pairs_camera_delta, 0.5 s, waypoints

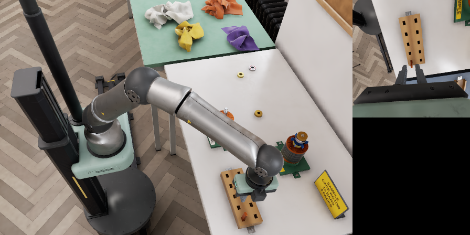R 217 240 857, 0 61 79, 99 -10 7, 22. Base. Camera 976, 0 -61 -79

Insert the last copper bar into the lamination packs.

position x=+2 y=+55 z=+27 rotation rx=-0.3 ry=-3.3 rz=-3.9 | base forward=+0 left=+0 turn_left=+0.0
